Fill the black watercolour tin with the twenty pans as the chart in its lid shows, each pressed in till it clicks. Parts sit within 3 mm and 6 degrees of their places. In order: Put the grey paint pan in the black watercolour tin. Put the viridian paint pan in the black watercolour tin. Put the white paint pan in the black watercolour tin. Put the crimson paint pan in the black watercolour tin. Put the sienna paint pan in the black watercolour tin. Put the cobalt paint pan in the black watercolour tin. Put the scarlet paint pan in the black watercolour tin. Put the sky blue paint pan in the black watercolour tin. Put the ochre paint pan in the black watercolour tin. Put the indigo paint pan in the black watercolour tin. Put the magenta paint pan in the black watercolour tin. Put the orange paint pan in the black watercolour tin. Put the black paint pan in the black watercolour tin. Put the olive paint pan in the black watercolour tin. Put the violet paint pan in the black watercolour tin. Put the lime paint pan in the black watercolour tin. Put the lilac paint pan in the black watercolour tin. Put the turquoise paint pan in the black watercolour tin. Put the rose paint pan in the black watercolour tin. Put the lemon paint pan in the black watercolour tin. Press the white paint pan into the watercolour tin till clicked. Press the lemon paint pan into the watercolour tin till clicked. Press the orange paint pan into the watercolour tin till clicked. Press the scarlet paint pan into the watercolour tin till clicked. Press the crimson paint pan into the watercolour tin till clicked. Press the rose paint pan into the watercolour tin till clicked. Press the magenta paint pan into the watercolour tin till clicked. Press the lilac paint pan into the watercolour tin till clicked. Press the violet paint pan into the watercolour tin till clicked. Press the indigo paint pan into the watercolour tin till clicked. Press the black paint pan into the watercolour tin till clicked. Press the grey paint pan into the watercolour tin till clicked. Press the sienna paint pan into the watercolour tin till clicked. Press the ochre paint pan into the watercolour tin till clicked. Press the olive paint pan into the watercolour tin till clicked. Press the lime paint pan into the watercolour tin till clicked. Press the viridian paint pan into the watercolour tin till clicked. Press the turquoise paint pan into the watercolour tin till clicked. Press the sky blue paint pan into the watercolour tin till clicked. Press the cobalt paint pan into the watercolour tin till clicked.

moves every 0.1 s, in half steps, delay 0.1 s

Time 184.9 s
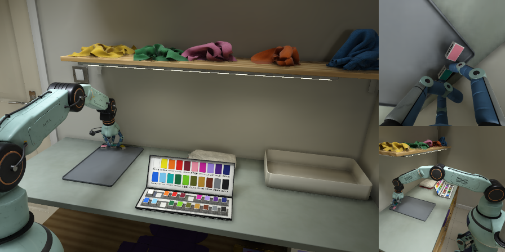C521 R401660585501597526502474597036t500528602i522512647m479512647e391569488

Ri491496497m508497496
Ri489497496m509499496
Ri488499496m509500497
hold
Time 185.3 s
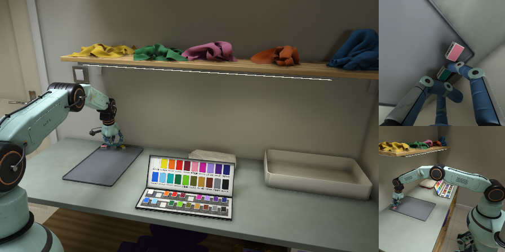C521 R401660585501597526502474597033t500528602i521510647m479510646e391569488

hold
R503480495
R507462483500496500500
R523460453500486500500
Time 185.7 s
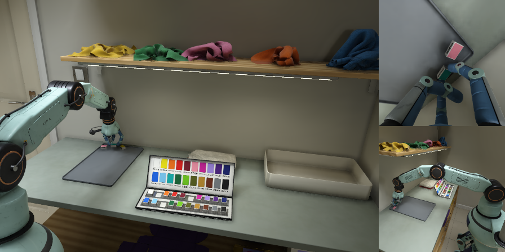C521 R402656584501597526501474597034t500528602i520510647m479510646e392564487

R537468422499476502500
R545480403499470502500
R547492400498468499500
R546498402498470499500
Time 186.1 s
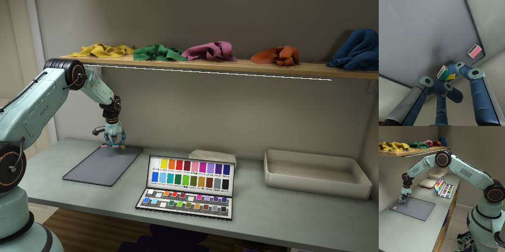C521 R409652567496596526484474595034t500528602i520510647m479510646e396547480

R547500400497470501500
R546500397497468501500
R547500400499468502500
R545500403497470501500
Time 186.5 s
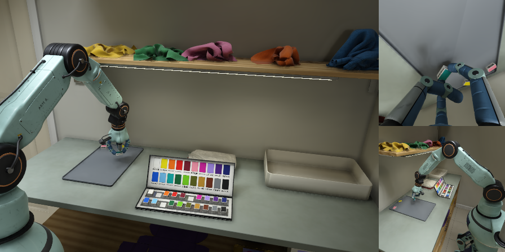C521 R419652545490597524462474589034t500528602i520510647m479510646e403534471

R545500403498470499500
R546500402498468499500
R547500400498468499500
R545500403500468500500
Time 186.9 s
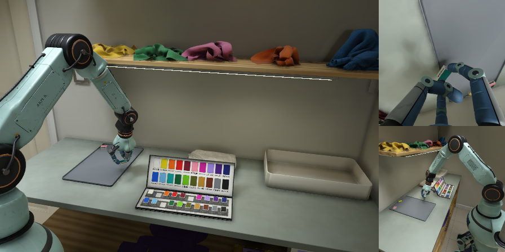C521 R430652523485597521442474578034t500528602i520510647m479510646e410526462

R546500402499468502500
R549500404497470501500
R553500406498468499500
R559500412498468499500
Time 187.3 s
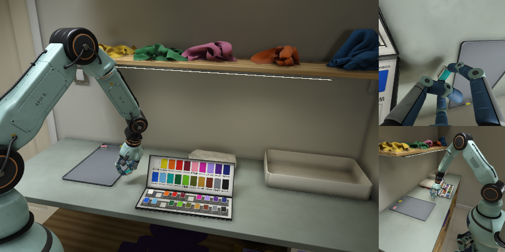C521 R440652501481597517426474562034t500528602i520510647m479510646e417522453

R562500414498470499500
R569502418498470499500
R576502422498468499500
R582500432498468499500
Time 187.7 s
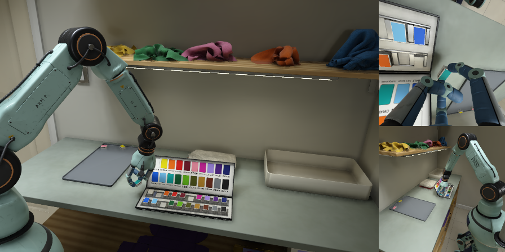C521 R455652482478597512413475543034t500528602i520510647m479510646e426521445

R588500438500470500500
R586504444500472500500
R579510452499474497500
R556516468499484497500
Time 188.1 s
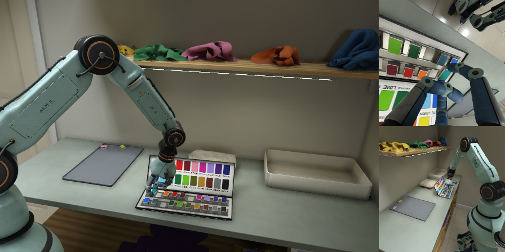C521 R474652468475597507406475522034t500528602i520510647m479510646e437526439

R531520483498494499500
R511516493
hold
R500500500
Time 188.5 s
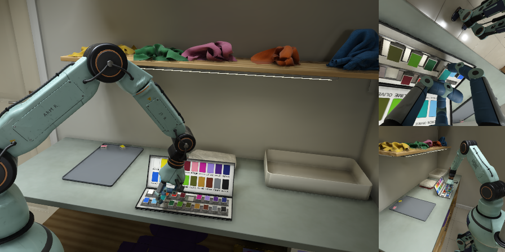C521 R480656465476597505405475517034t500528602i520510647m479510646e442531438

hold
R500502500
R500512500502498501500
R500522500
R502522501
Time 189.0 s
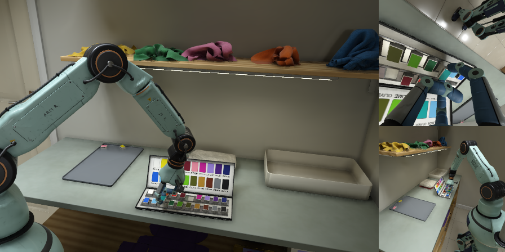C521 R480657465476597505405475517034t500528602i520510647m479510646e443531438

R501516503
R500508500
R500502500
Ri499501500m502501501
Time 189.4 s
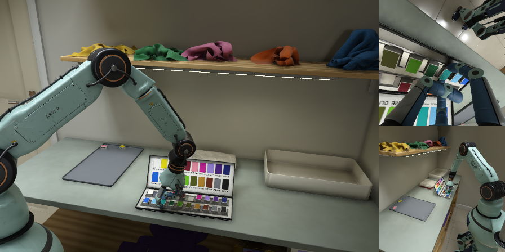C521 R480660465475597505405475516034t500528602i520510647m479510646e444534439

Ri499502500m503502502
Ri509507500m494505501
Ri512508499m490507499
Ri511507498m490506497
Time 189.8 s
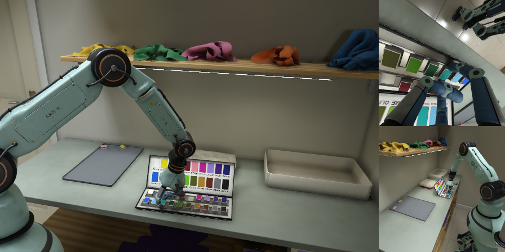C521 R480660465475597505405475516037t500528602i522512647m478512648e444534439

Ri505503499m494503498
Ri499499500m500499500
Ri496498501m502499501
Rm503499501
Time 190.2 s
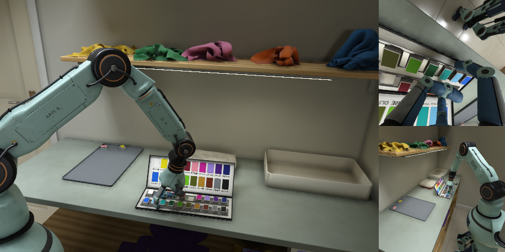C521 R480660465475597505405475516051t500528602i532518646m469517646e444534439

hold
hold
hold
R496480502
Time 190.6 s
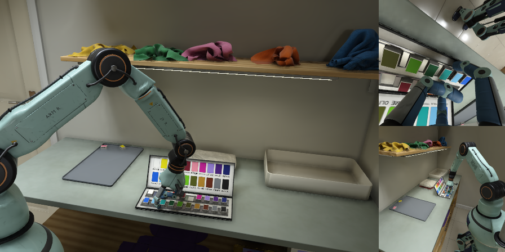C521 R480660465475597505405475516046t500528602i528516646m472516646e444534439

R488460509
R460458528
R432466548
R418480561
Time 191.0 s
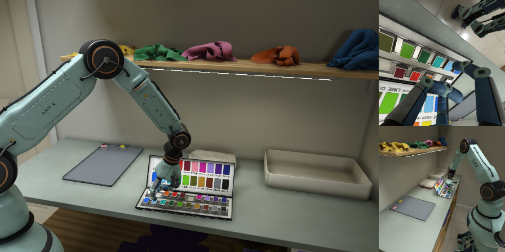C521 R474653469476597505405475516046t500528602i528516646m472516646e440528439

R415492566
R417500570
R422500575
R425500577500508500500
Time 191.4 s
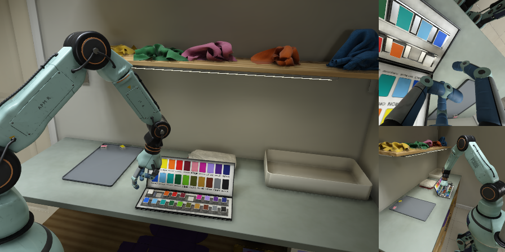C521 R455652484476597505405475516046t500528602i528516646m472516646e429524446

R431500578501520498500
R437500576501528498500
R439500576500534500500
R443500578500536500500
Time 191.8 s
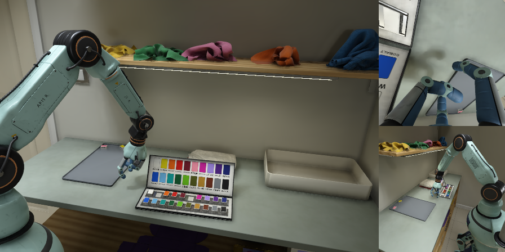C521 R440651501478597508408477532046t500528602i528516646m472516646e420523453

R445500582501536498500
R447500583499538497500
R446500584498538499500
R447500583500536500500
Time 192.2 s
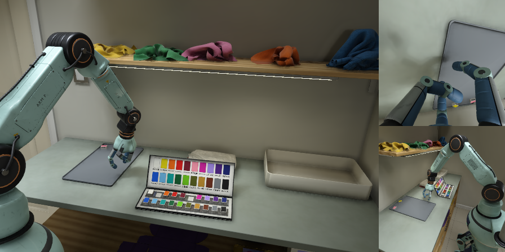C521 R428651520483598513420478557046t500528602i528516646m472516646e412525460

R447500583501538498500
R447500583499538497500
R447500583498536499500
R446500584500538500500
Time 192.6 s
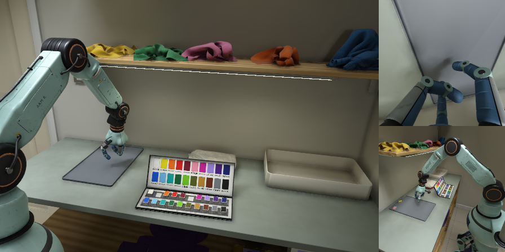C521 R416651538488598516439480577046t500528602i528516646m472516646e404530467

R446502584500538500500
R447502583498538499500
R447500583498538499500
R447500583500536500500
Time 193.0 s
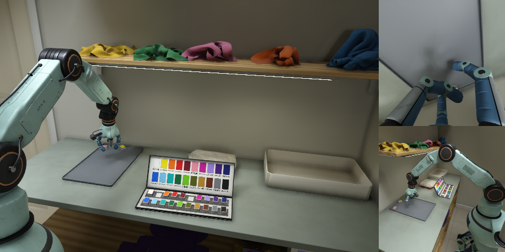C521 R403651559494598517466482592046t500528602i528516646m472516646e395541477

R446500584500536500500
R448502581498536499500
R452506574500534500500
R465512556500522500500
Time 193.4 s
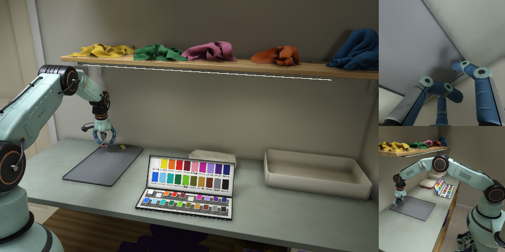C521 R393652575499599517489483598046t500528602i528516646m472516646e389553484

R480514535
R491508516
hold
R502500501
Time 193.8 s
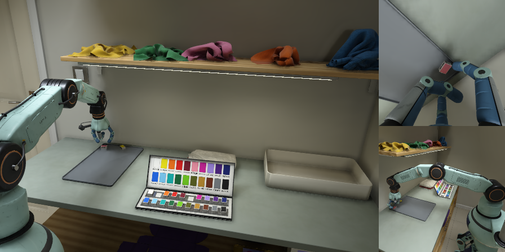C521 R389654581500599516496484599046t500528602i528516646m472516646e385566488

hold
hold
R501510498502502501500
R501520498
R501522498
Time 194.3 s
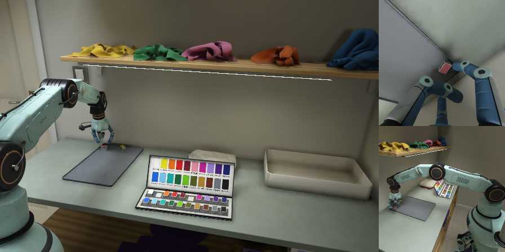C521 R389655581499598517496483598046t500528602i528516646m472516646e385566488

R502518501
R509510501
R516504500
R521500500
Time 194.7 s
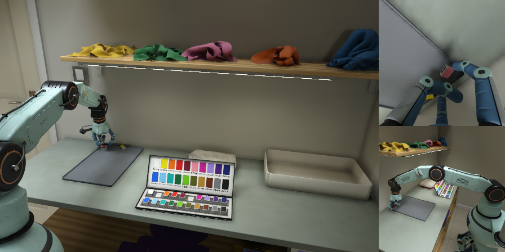C521 R390659581499598517496483598046t500528602i528516646m472516646e386568488

R519500499
R508504502
R500508504
R496508502
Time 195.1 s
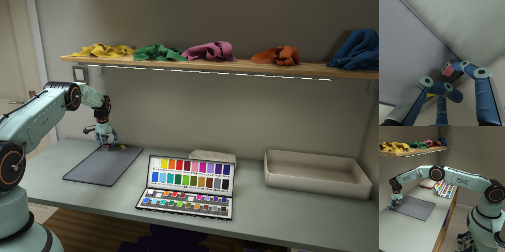C521 R393659581499598517496482598046t500528602i528516646m472516646e388569489

R499506502i500500501
hold
hold
hold
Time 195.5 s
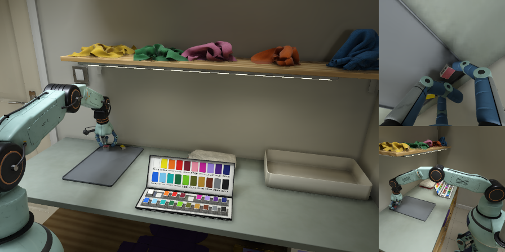C521 R393660582499598517496483598046t500528602i528516647m472516646e388570489

hold
Ri492495500m508495500
hold
hold
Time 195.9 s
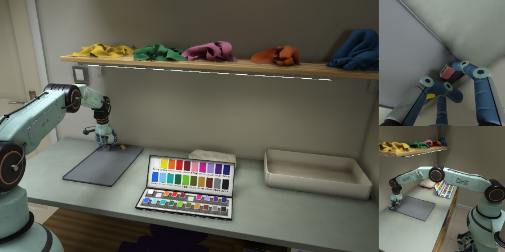C521 R393660582499598517496483598044t500528602i527515647m473515647e388570489

hold
Ri496499499m504498500
Ri494498498m506498499
Ri493498497m508498499
Ri491498496m509498498
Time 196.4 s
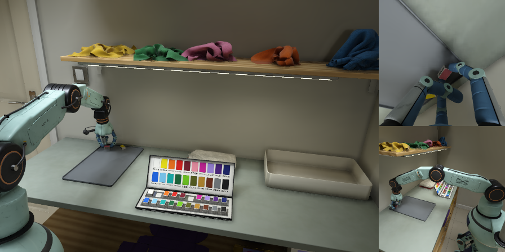C521 R393660582499598518496482598035t500528602i521512647m479511647e388570489

Ri490499496m509499497
Ri489499496m510499496
hold
hold
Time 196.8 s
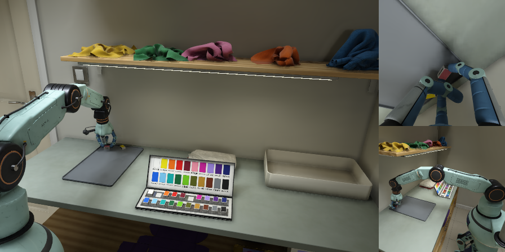C521 R393660582499598518496482598034t500528602i521511646m479511647e388570489

R503482495
R507464483500496500500
R524458456500484500500
R541466427500470500500
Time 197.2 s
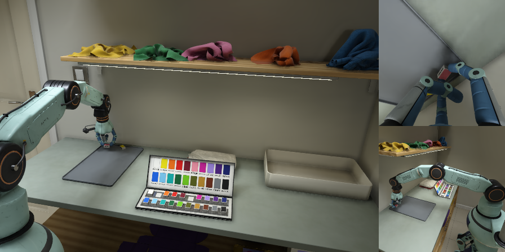C521 R393656580499598518495482598034t500528602i521511646m479511647e388565488

R548480410500466500500
R551492405498464499500
R549498404498464499500
R549500404497464501500
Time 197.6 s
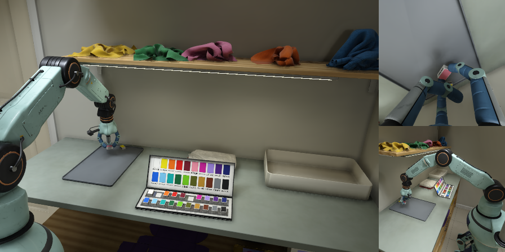C521 R404651562495598518471482594034t500528602i521511646m479511647e394543479

R551500405497464501500
R551500405498464499500
R550500407498464499500
R551500405497464501500
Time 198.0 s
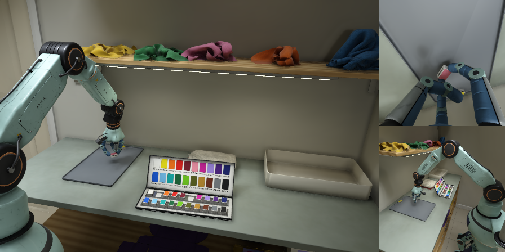C521 R415651541491598516447482583034t500528602i520511646m479511647e401532469

R551500405497464501500
R550500407498464499500
R550500407500464500500
R551500405500462500500
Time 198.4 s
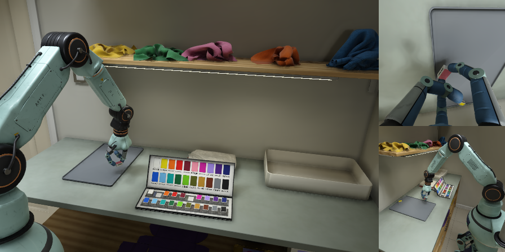C521 R426651520488598512427483566034t500528602i520511646m479511647e408525461

R554500409498464499500
R559500412498464499500
R566502416498464499500
R572500421498464499500
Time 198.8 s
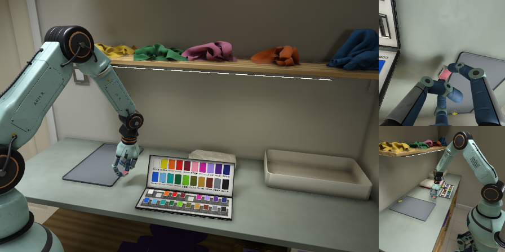C521 R438651499485598509411483543034t500528602i520511646m479511647e415521453

R582500432498466499500
R589500443500470500500
R596500454500482500500
R599500465
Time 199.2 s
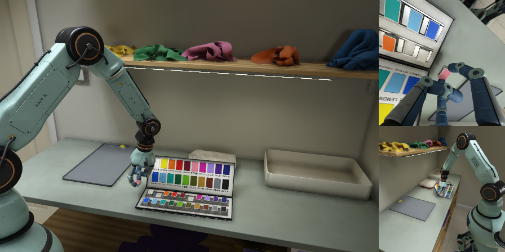C521 R456652484483598505403483519034t500528602i520511646m479511647e425522446

R606502474
R608502482
R607500488
R603502491
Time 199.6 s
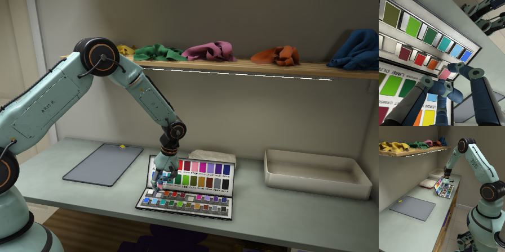C521 R479652477483598504403482517034t500528602i520511646m479511647e437529443

R600504491
R593508492
R566516495
R536520498
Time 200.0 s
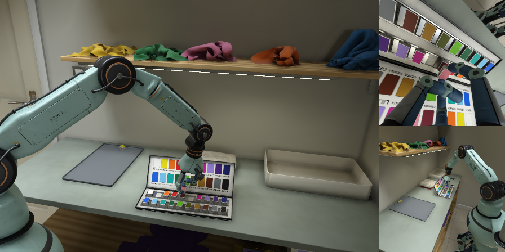C521 R501652475483598504403483517034t500528602i520511646m479511647e448541441

R514512499
hold
hold
hold
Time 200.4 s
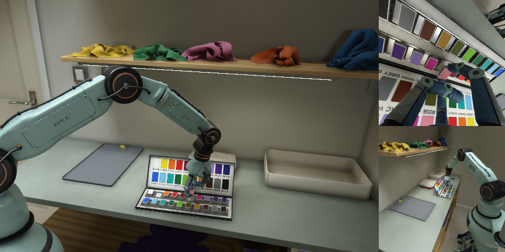C521 R506655475483599504403483517034t500528602i520511646m479511647e451545441

R500514500501498498500
R502526501
R500524500
R500516500
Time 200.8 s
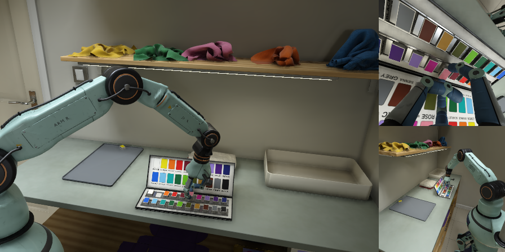C521 R506658475484599504403484516034t500528602i520511646m479511647e452547441

hold
hold
hold
hold
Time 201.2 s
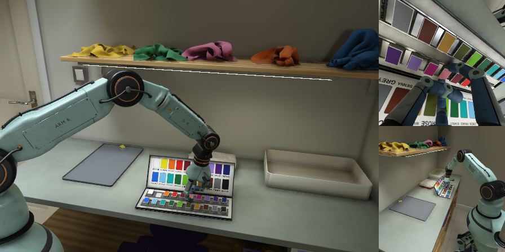C521 R506660475484599504403484516034t500528602i520511646m479511647e452548441

Ri507504500m492504500
Ri513508500m487508500
Ri513507499m487508499
Ri508505500m492505500
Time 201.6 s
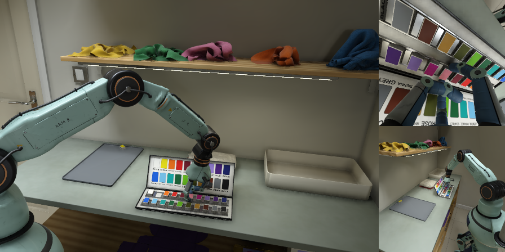C521 R506660475484599504403484516041t500528602i525514646m474514647e452548441

Ri499500500m501500500
Ri496498501m506497500
Ri494497501m510494500
Ri497498500m505497500
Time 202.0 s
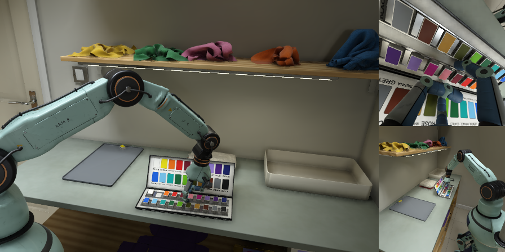C521 R506660475484599504403484516049t500528602i530517646m470517647e452548441

Ri499500500m501500500
Rm497502500
hold
hold
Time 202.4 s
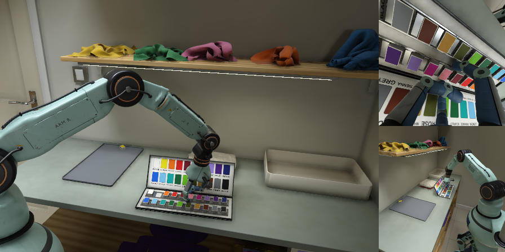C521 R506660475484599504403484516045t500528602i527516647m473515647e452548441

R495482501
R483462502498504499500
R453460500500518500500
R427470499499530502500
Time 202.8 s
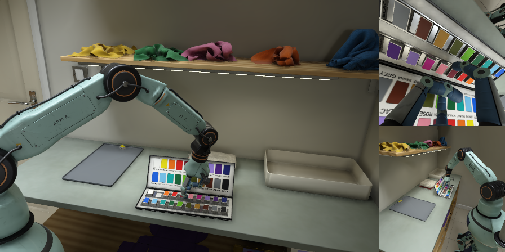C521 R503655475485599504403484519045t500528602i528516647m472516647e450544441

R415482499499536502500
R409492500501536503500
R408496499501536503500
R408498502501536503500
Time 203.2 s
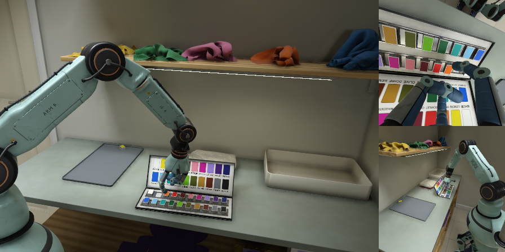C521 R484652475486599509412483544046t500528602i528516647m472516647e440530440

R409500505501538503500
R411500510499538502500
R412500520499536502500
R413500530501536503500
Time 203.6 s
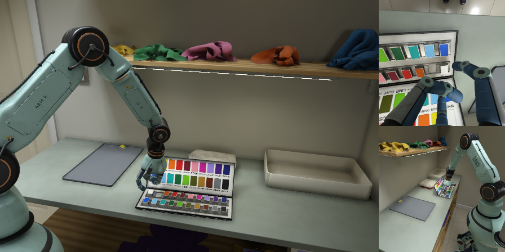C521 R464652477488598513429482568046t500528602i528516647m472516647e430521441

R421500540501536503500
R427500550501536503500
R434500561501536503500
R443500569502536501500
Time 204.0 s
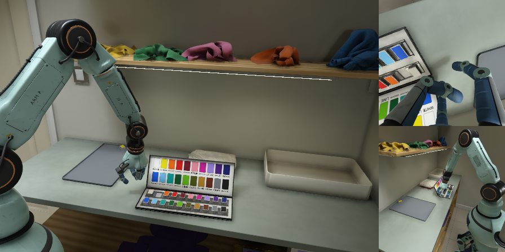C521 R446652487491598517450481585046t500528602i528516647m472516647e419517445

R453500577502536501500
R460500581503536502500
R465500584503536502500
R468500586502538501500
